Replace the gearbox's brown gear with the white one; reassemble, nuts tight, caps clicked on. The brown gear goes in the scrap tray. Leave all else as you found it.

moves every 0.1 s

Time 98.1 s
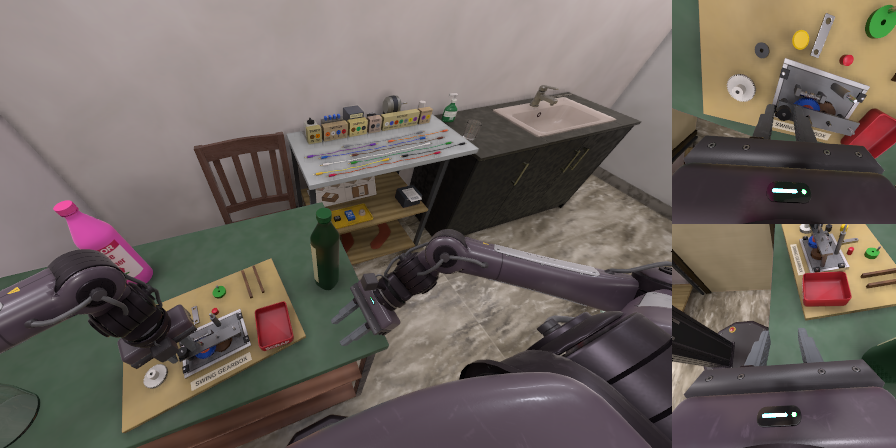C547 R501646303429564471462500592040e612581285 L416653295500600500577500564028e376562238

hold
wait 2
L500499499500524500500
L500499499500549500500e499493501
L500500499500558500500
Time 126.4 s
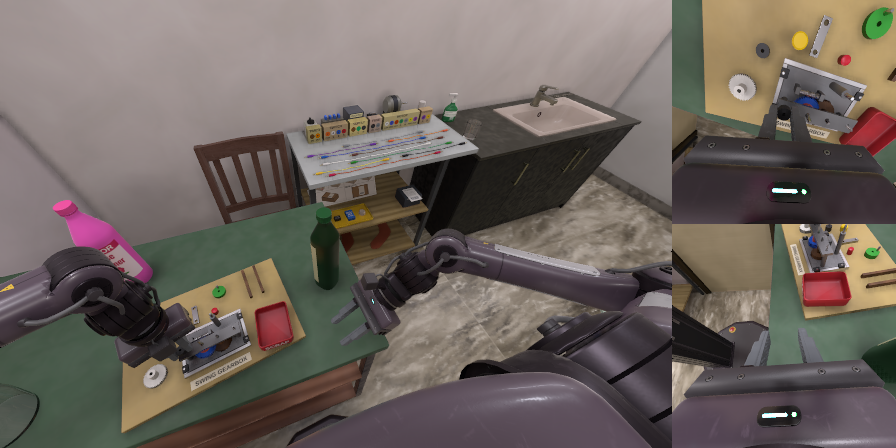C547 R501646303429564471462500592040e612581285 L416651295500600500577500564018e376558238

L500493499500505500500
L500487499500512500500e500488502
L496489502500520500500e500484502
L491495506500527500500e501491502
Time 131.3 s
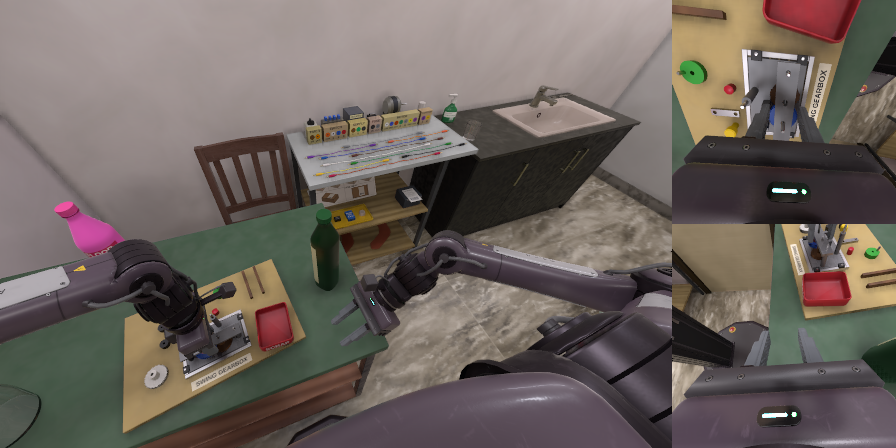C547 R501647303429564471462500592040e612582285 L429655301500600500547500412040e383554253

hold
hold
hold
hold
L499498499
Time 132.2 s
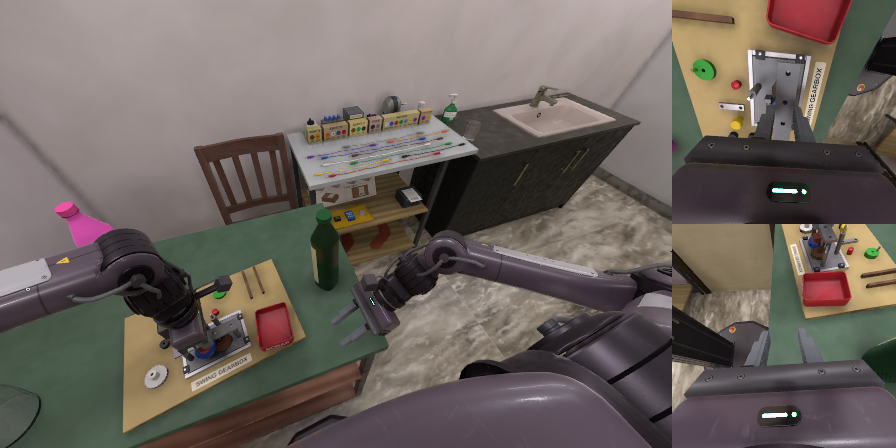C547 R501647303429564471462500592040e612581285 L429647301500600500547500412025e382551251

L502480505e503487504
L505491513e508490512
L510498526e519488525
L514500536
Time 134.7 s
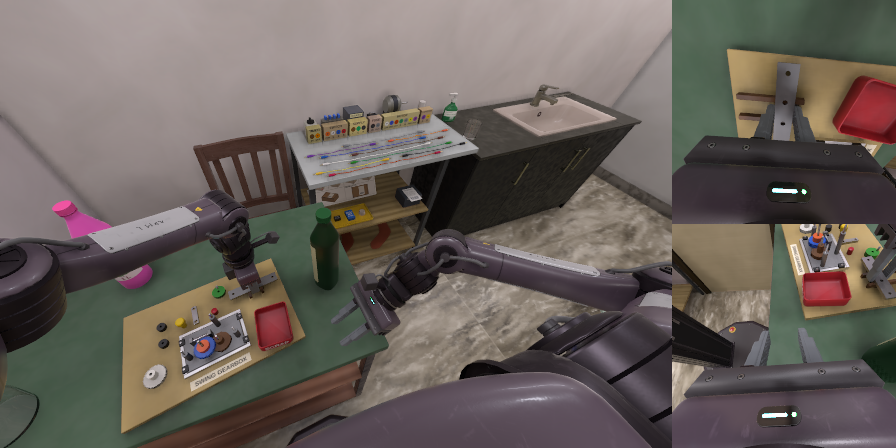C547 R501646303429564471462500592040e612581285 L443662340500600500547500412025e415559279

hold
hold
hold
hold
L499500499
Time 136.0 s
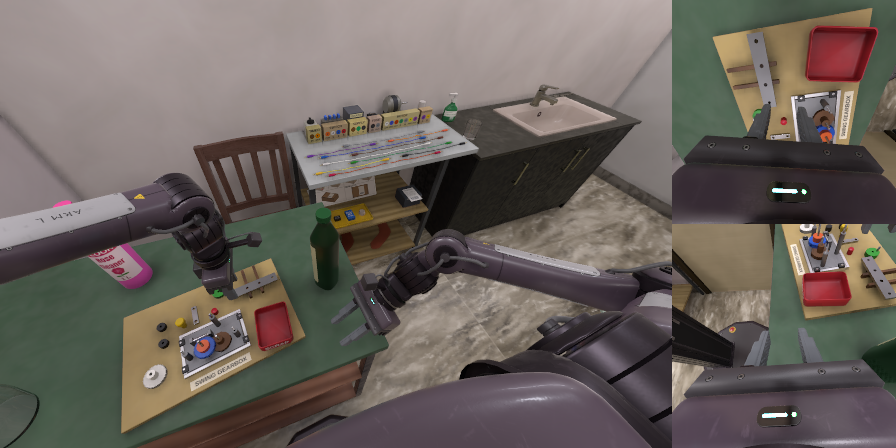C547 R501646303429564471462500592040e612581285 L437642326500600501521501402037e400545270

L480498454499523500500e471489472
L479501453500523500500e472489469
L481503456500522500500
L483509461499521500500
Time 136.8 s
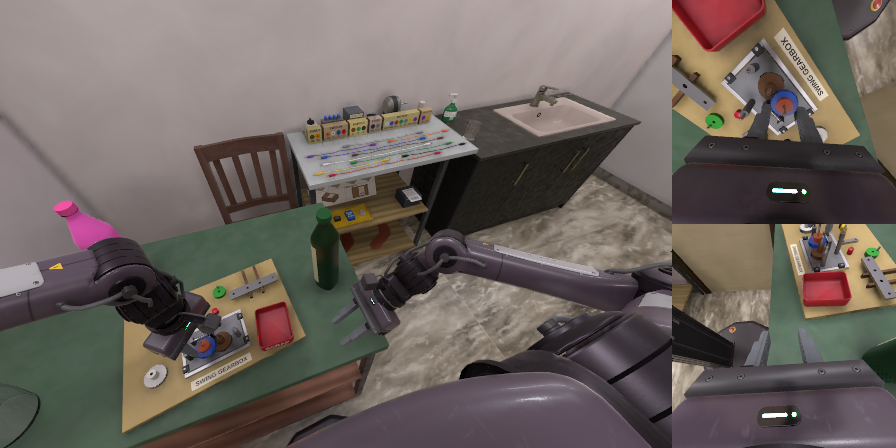C547 R501646303429564471462500592040e612581285 L425651299500600500471500404037e383544251

L500506498500501500500
L500502499
hold
hold
L500504499
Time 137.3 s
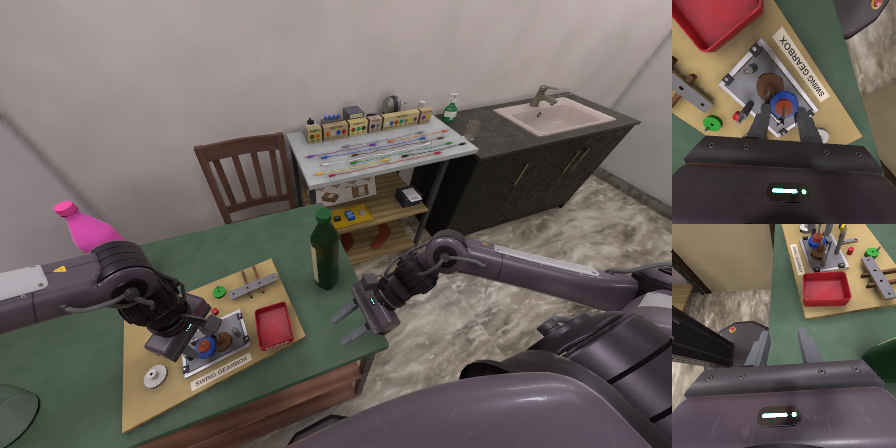C547 R501646303429564471462500592040e612581285 L425653299500600500470500405037e383545251

L500508499
L500508499
L500506499500500500480
hold
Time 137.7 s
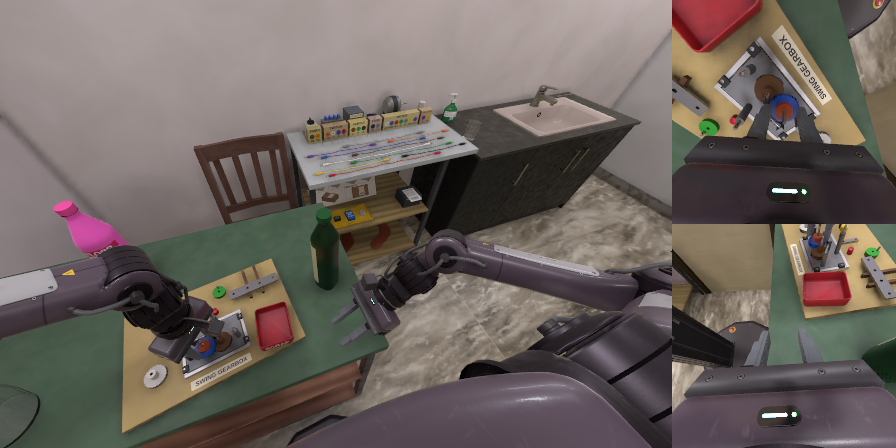C547 R501646303429564471462500592040e612581285 L425656299500600500470500405037e383547252

hold
hold
hold
hold
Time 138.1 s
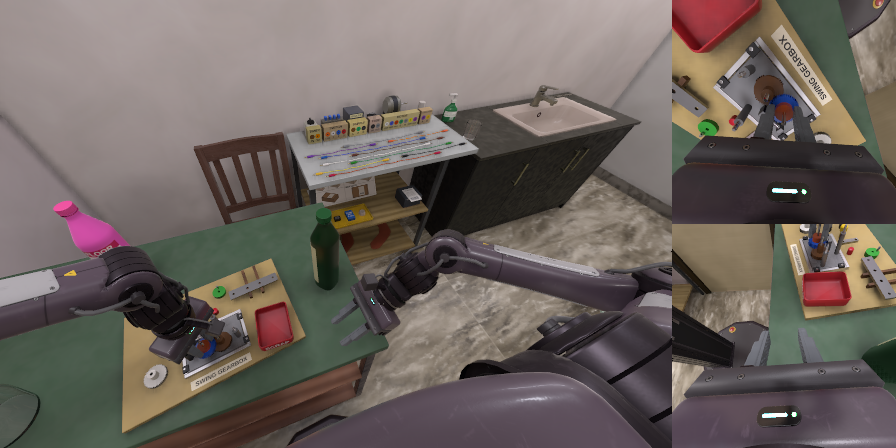C547 R501646303429564471462500592040e612581285 L425656299500600500470500405026e383547252

L500498499
L500491499
L500483499
L500473499500500500490
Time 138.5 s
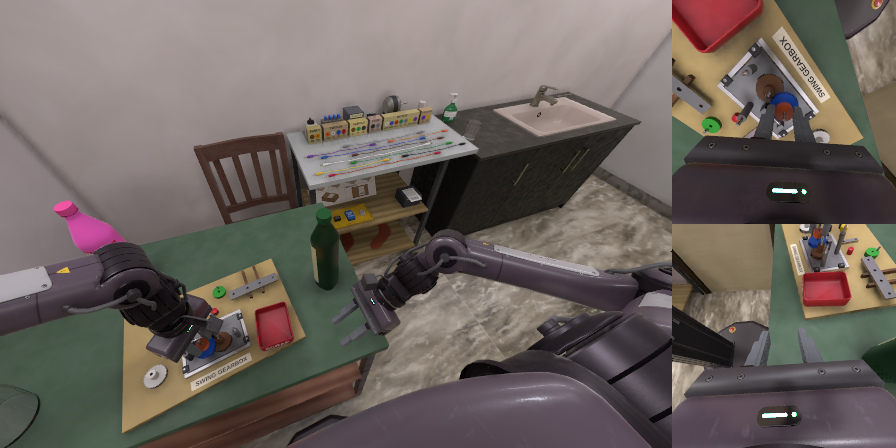C547 R501646303429564471462500592040e612581285 L425652299500600500470500405025e383545251

L499468499500498500500e498483493
L493476499500492500500e497486491
L485490498500484500500
L473500498500474500500
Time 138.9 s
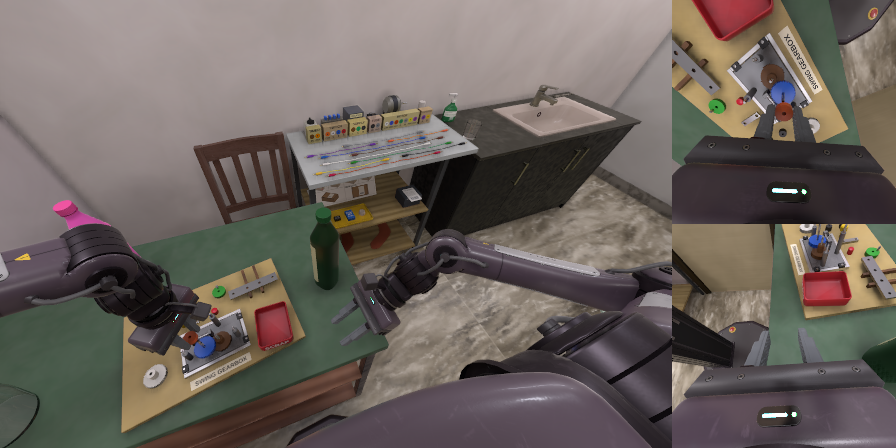C547 R501646303429564471462500592040e612581285 L421642299500600500483500402025e380540247

L461506499500466500500
L453519498500463500500
L450529497500463500500
L453532497500463500500e495516491
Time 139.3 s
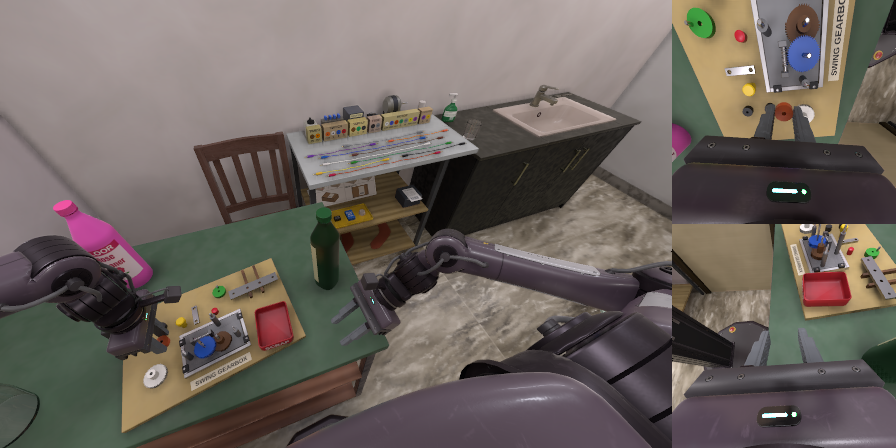C547 R501646303429564471462500592040e612581285 L403650299500600500536499407025e376546239

L460529498501464500500
L472523499501471501500
L484518498500480501500
L493512499500490500500
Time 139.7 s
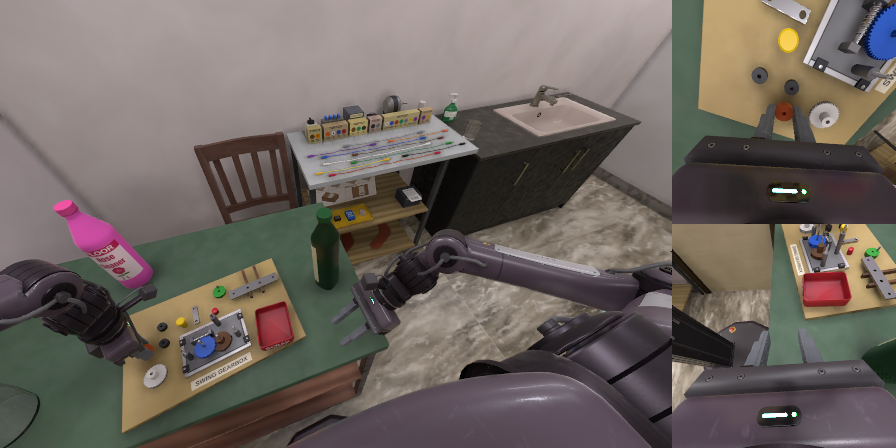C547 R501646303429564471462500592040e612581285 L390661298500600500573500431025e375552237

L499507500500497500500
L501502500
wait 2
L500500499500500500512
hold
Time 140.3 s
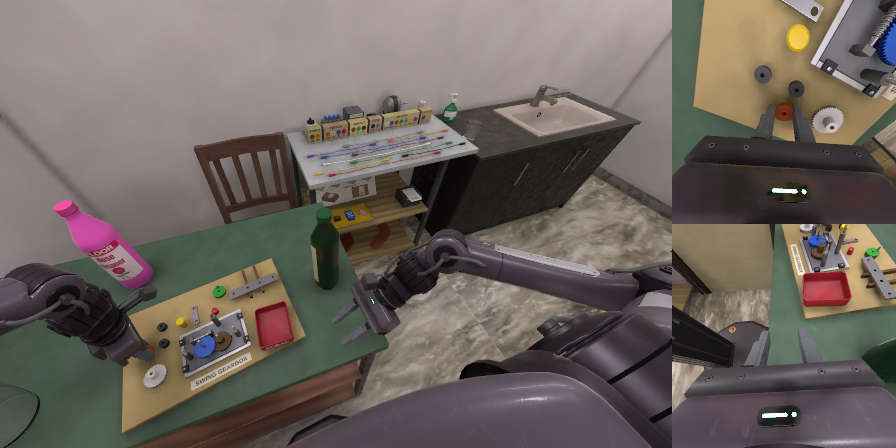C547 R501646303429564471462500592040e612581285 L389663299500600500575500433025e375553238

hold
hold
hold
hold
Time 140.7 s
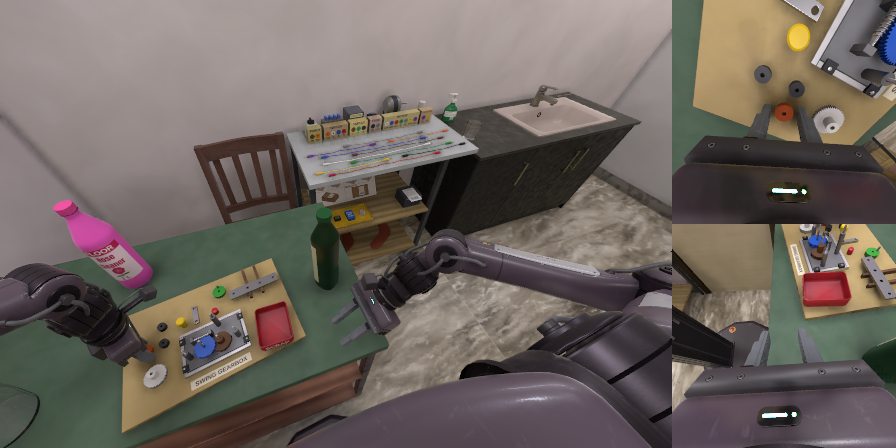C547 R501646303429564471462500592040e612581285 L389663299500600500575500433037e376553238

L501495499
L501487499
L504475499500496500509
L510464498500488500500
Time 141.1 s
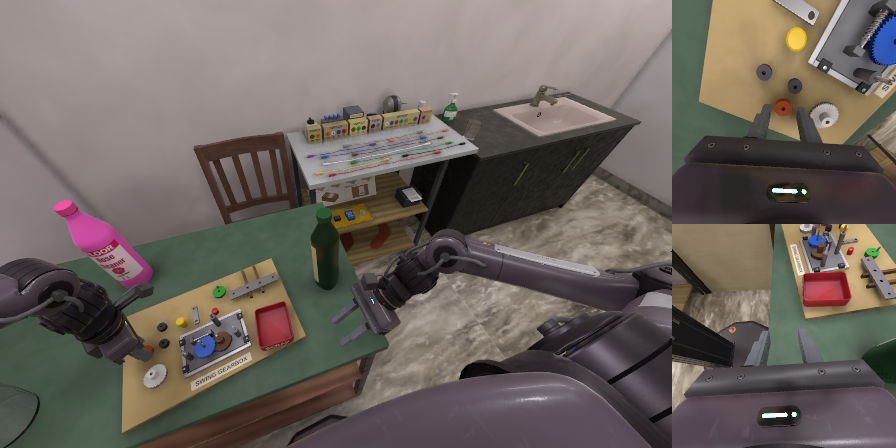C547 R501646303429564471462500592040e612581285 L390658299500600500576500435037e375551236

L522463496500479500500e499487495
L536472496500470500500e501491502
L546484495500464500500e504499511
L551493495500462500500e505503516
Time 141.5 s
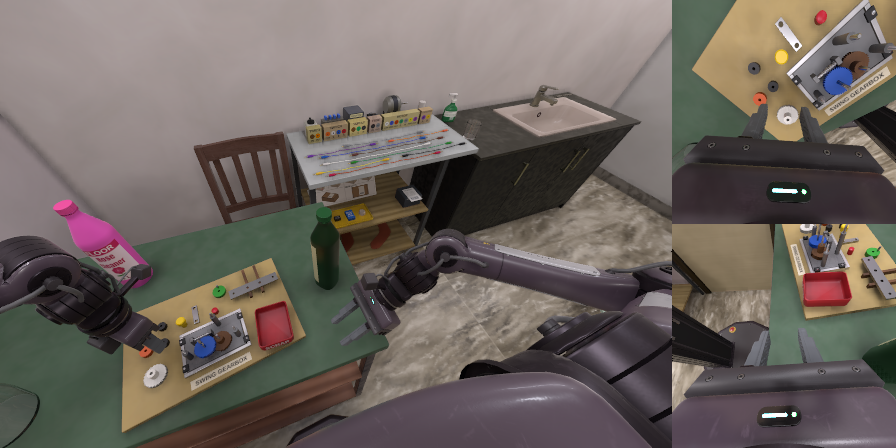C547 R501646303429564471462500592040e612581285 L404646297500600500596500472046e375548235

L550498495500462499500
L546500494500462499500
L537502496500467499500
L524504497500474500500
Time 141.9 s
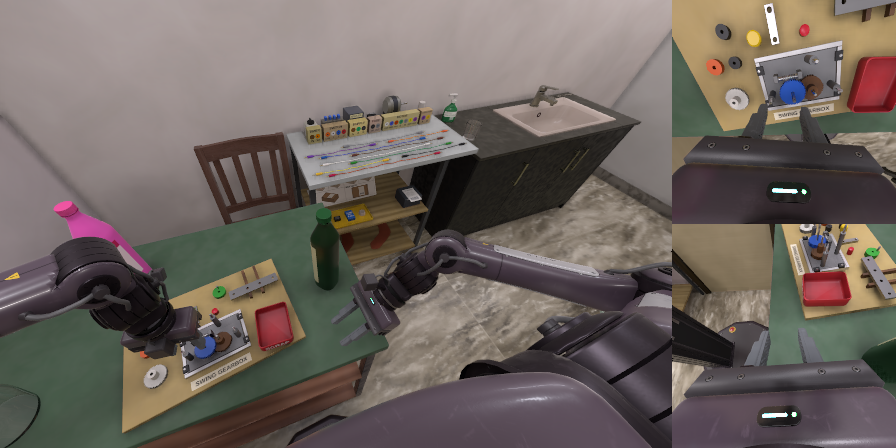C547 R501647303429564471462500592040e612581285 L423646295500600500597500526046e378551243

L512506498500483500500
L505507498
L500505499
hold
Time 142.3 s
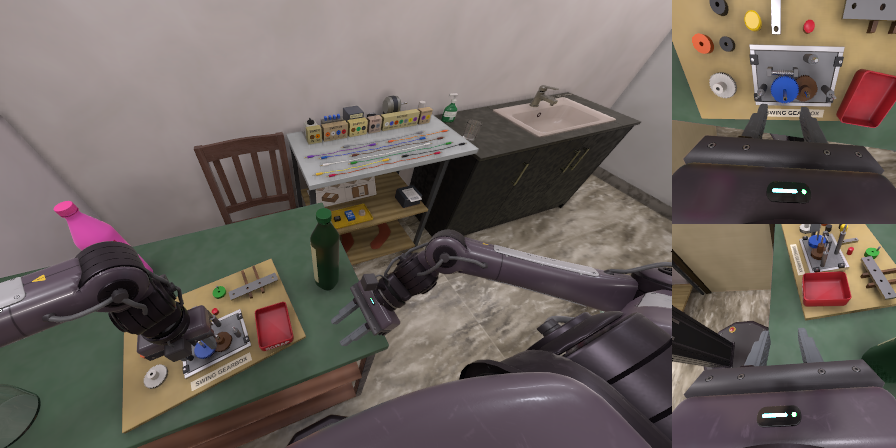C547 R501647303429564471462500592040e612581285 L427649295500600500592500540046e379554245

hold
L500500499
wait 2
L500506499
L500512499
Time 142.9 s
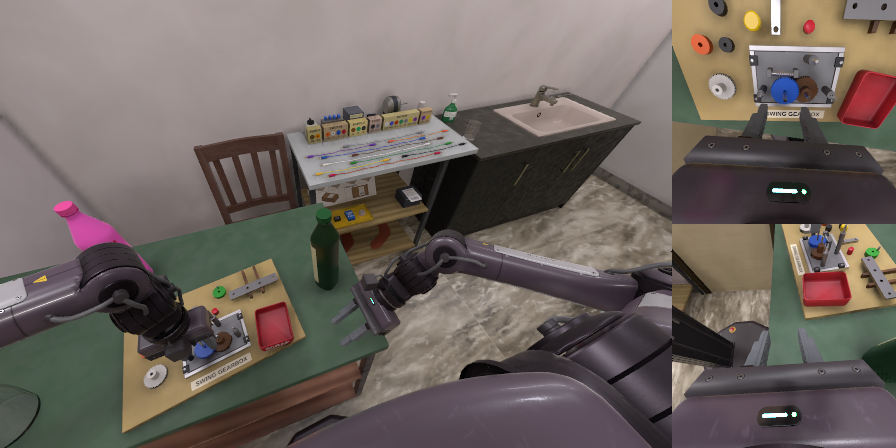C547 R501647303429564471462500592040e612581285 L427650295500600500592500540046e379554246

L500514499e502504504
L500513499
L500511499
L500510499
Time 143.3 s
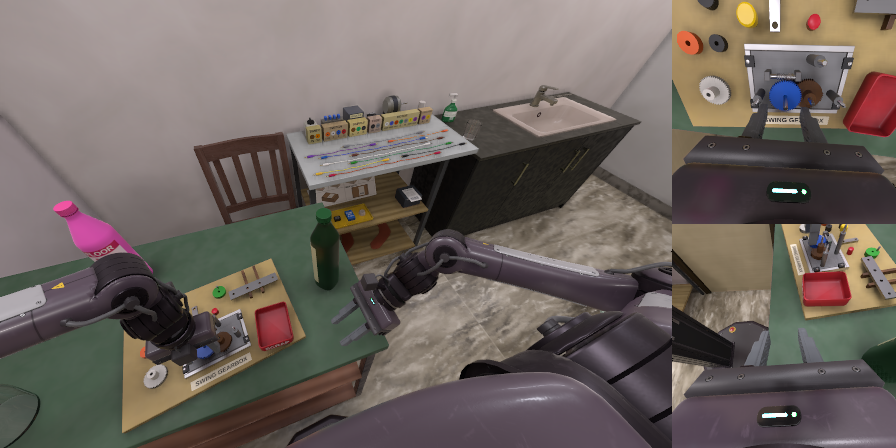C547 R501646303429564471462500592040e612581285 L427656295500600500592500540046e380556247

L500508499
L500506499500500500497
L499503501
hold
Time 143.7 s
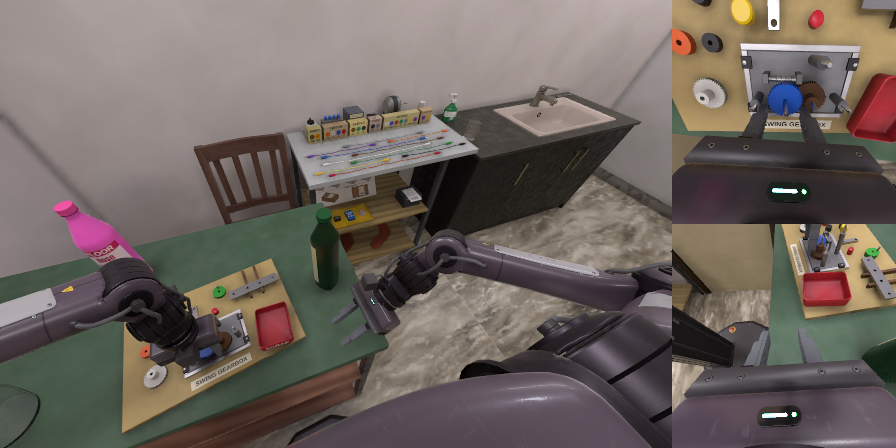C547 R501646303429564471462500592040e612581285 L426659295500600500592500540043e380558247

L500499501500500500497
L500499500
L500499499501500500497
hold
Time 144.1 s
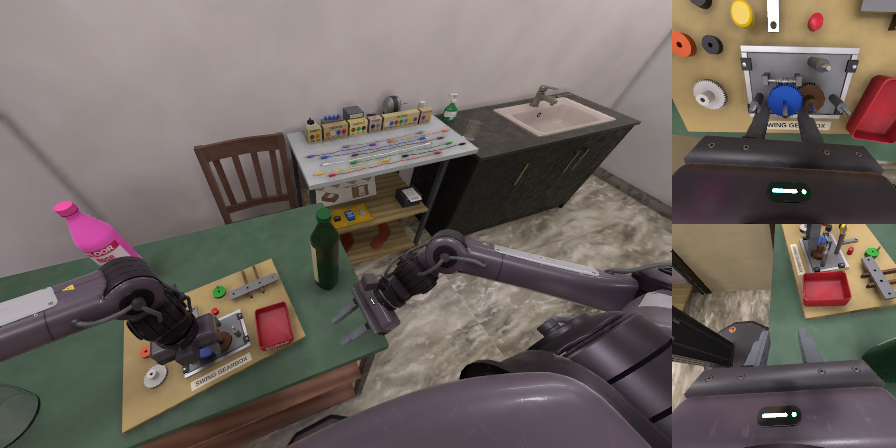C547 R501646303429564471462500592040e612581285 L426659295500600500592500540040e380558247

L500500499500500500497
L500499499
L500491499
L500482499
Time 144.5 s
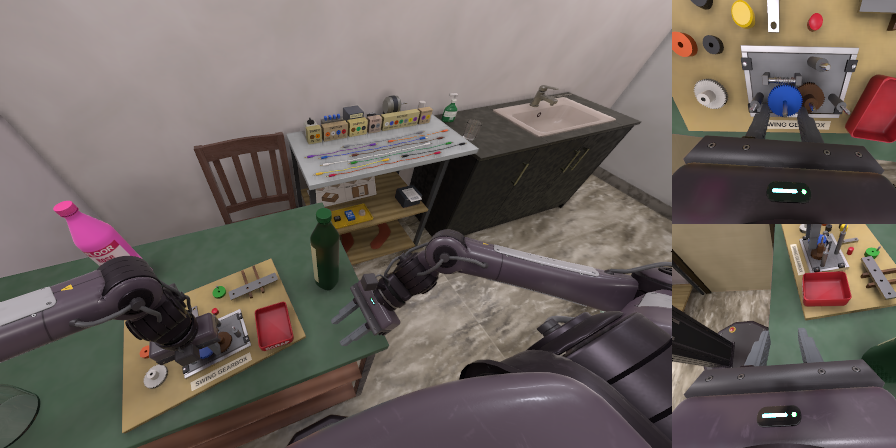C547 R501646303429564471462500592040e612581285 L427657295500600500592500540040e380557247

L499471499
Re499501501 L499465499e497482495
L498472500
L494484500
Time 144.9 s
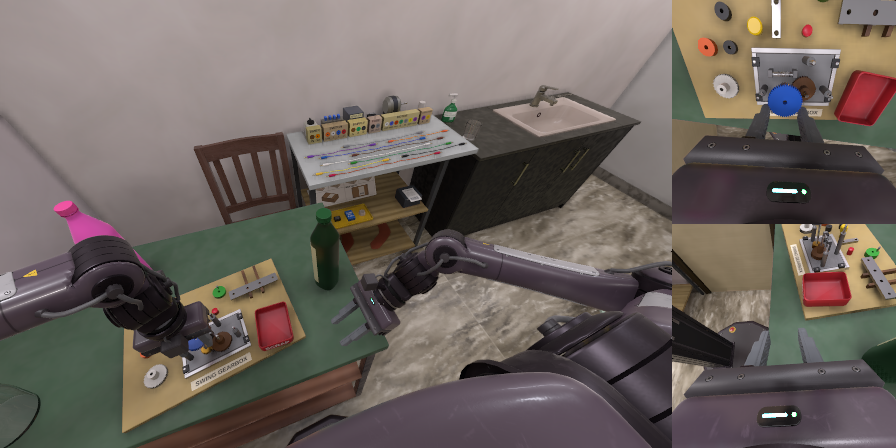C547 R501646303429564471462499592040e612581285 L426645296500600500592500540040e379551245

L483494502
L470498505
L457502506
L449508507
